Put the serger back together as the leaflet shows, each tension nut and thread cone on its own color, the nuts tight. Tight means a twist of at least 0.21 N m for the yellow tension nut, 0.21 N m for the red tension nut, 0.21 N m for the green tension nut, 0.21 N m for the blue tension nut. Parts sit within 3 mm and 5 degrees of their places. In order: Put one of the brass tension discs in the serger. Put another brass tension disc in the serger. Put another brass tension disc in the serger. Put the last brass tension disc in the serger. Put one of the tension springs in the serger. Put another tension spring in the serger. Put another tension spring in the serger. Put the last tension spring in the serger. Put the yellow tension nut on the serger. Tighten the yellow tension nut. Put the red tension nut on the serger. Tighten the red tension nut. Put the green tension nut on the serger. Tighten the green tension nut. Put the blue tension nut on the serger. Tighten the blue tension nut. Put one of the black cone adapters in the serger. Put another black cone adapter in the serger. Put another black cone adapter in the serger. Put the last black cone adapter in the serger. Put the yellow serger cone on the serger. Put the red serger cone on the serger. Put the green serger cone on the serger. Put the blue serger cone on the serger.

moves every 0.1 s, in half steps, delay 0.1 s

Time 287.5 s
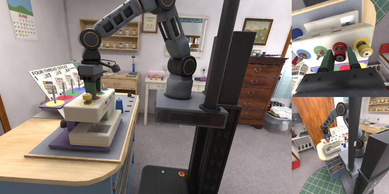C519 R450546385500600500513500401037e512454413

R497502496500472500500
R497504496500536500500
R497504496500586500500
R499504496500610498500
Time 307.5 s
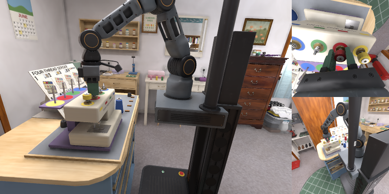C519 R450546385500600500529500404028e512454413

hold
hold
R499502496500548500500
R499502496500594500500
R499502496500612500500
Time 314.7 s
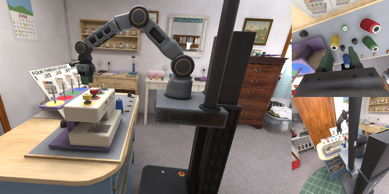C519 R415558455500600500502500600044e488470440

R486588525500438500500
R489594518502440500500
R492596514502450500500
R495594507500464502500
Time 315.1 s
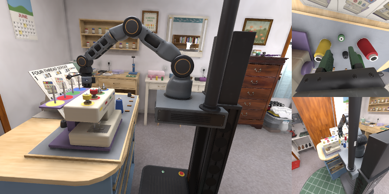C519 R413575460500600500464500593044e483478443

R498580502500482502500
R500560498500494500500
R500536498
R500522498
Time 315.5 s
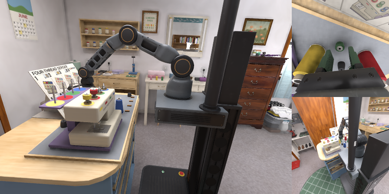C519 R412590461500600500453500588044e477489444

R499512496
R499506496
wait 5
R502502498
hold
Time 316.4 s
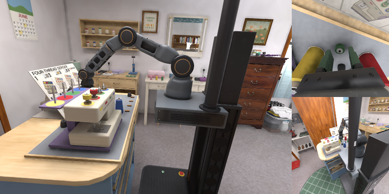C519 R412591461500600500453500588044e477489444

R502502498
hold
hold
R499516496
R497528494
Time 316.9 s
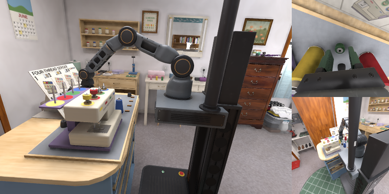C519 R412591461500600500453500588044e477490444

R497534494
R497532496
R499524496
R501518496
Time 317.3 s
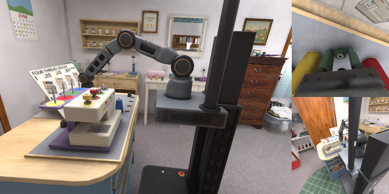C519 R412598460500600500453500588044e475494444

hold
R500506498
hold
R500506498500500500472
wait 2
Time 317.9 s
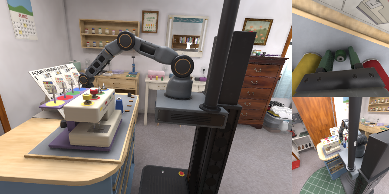C519 R412598460500600500453500588044e475494444

hold
hold
hold
hold
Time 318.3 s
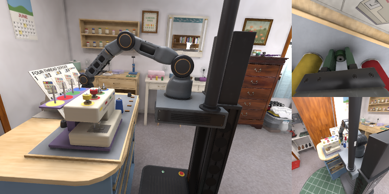C519 R412598460500600500453500588027e475494445

hold
R502488498
R501466496
R501434496500496500500
R502416491500492500500
R506402487500486498500
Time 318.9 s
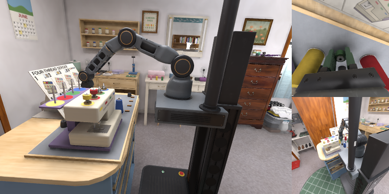C519 R412591460499600500452500588027e477489444

R508396480502480498500
R515394473502476500500
R522400463500476500500
R528406452500476498500
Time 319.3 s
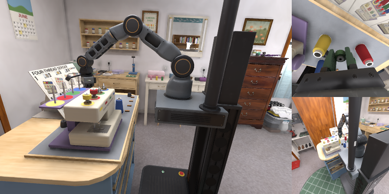C519 R415567456499600500439499579027e487471440

R534414441500476498500
R540424429500476498500
R546436422500476498500
R551450415500474498500
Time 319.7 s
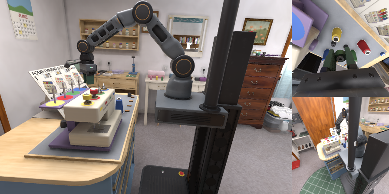C519 R423549443499600500426500568027e499460433

R554462408500474498500
R556472406500476498500
R557478404500476500500
R557482404500476500500
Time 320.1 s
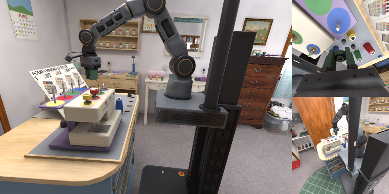C519 R435541425500600500415500553027e510453427

R555484404500476498500
R550490411500482498500
R546498420500488498500
R534512441500492498500
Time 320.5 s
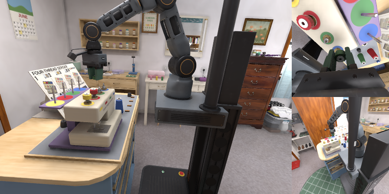C519 R446537407500600500408499540027e518449422

R518524464
R505526483
R500520492
hold
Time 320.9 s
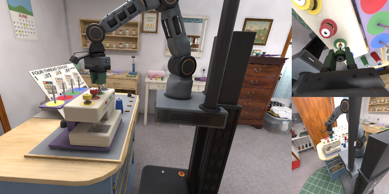C519 R450540401500600500407500537027e517450421

hold
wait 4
R497504496
hold
hold
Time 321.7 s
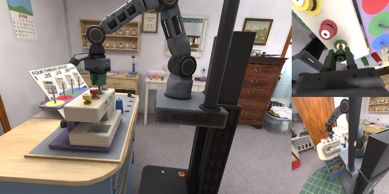C519 R450541400500600500407500538027e517450420

R498502498
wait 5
R497506496
R497510496
R497512496
R497510496
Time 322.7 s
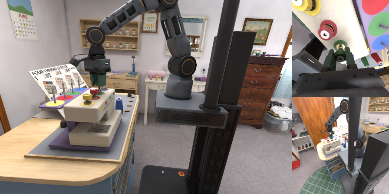C519 R450542400500600500407500538027e516450420

R499510496
R499510496
R498508498
hold
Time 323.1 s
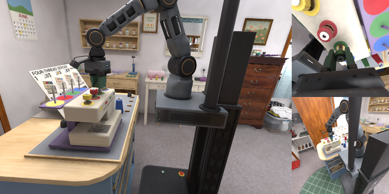C519 R450544400500600500407500538027e516451420

hold
hold
R499506496
R499510496
R497512496
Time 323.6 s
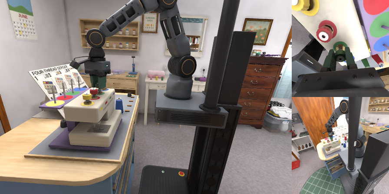C519 R450544400500600500407500538027e515451420

R497508496500508500500
R497506496500546500500
R497506496500586500500
R497506496500608500500
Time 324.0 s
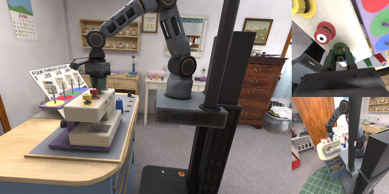C519 R450545400500600500417500556027e515451420

R497506496500614500500
R500506498500614500500
R500506498500612500500
R499506496500614500500
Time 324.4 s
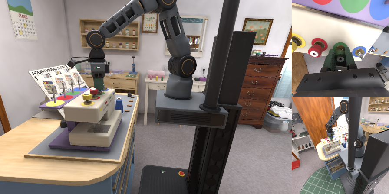C519 R450545401500600500474500597027e515451420

R499506496500614500500
R499506496500614500500
R499506496500614500500
R499506496500614500500
